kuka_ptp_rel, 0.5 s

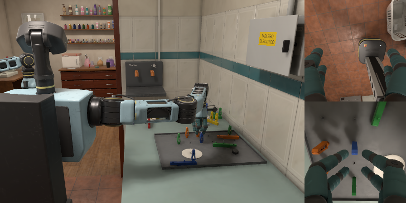R joints 75 77 -70 66 -95 93 -25, 449 -589 79, -1 0 -100, -98 -21 1, 23, tips 19 -19 131, 19 20 131, -19 20 131, -19 -20 131. L joints 138 65 -118 113 113 -98 134, 407 283 226, 0 0 -100, 0 -100 0, 112, tips 19 66 131, 19 -66 131, -19 -66 131, -19 66 131. Torso joints 703. Base. Camera -738 -459 582, 95 9 -28, 10 -100 -1

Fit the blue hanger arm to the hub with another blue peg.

R: PTP_REL {A1 -1.27, A2 0.06, A3 -0.31, A4 0.11, A5 0.41, A6 -1.51, A7 0.08}
R: GRIP(4.0)
R: SET_thumb({thumb_x 0.0, thumb_y 4.2, thumb_z 0.1})
R: SET_index({index_x 0.0, index_y -5.5, index_z 0.0})
R: SET_middle({middle_x 0.0, middle_y -4.3, middle_z 0.0})
R: SET_ring({ring_x 0.0, ring_y 4.3, ring_z 0.0})
